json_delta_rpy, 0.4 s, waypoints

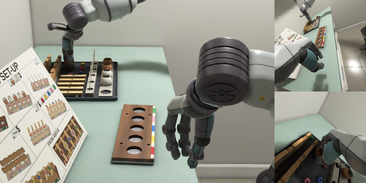R 781 -641 38, 0 0 -100, 0 -100 0, 37, tips 21 28 153, 34 85 154, 9 86 154. L 638 349 141, 0 -1 -100, -15 99 0, 20, tips 21 -38 153, 30 -78 155, 6 -78 154. Base. Camera 923 974 559, -25 -89 -38, -96 26 2

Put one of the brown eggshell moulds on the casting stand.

{"right": {"position": {"x": -0.1, "y": 0.0, "z": 13.6}, "grip": 0.18, "thumb": {"thumb_x": 0.0, "thumb_y": 4.7, "thumb_z": -0.6}, "index": {"index_x": 0.0, "index_y": -2.3, "index_z": 0.2}, "middle": {"middle_x": 0.0, "middle_y": -2.7, "middle_z": -0.7}}, "left": {"position": {"x": 0.0, "y": 0.0, "z": 0.2}, "thumb": {"thumb_x": -0.2, "thumb_y": 0.0, "thumb_z": 0.0}, "index": {"index_x": 0.0, "index_y": -0.2, "index_z": 0.1}, "middle": {"middle_x": 0.0, "middle_y": -0.1, "middle_z": 0.0}}}
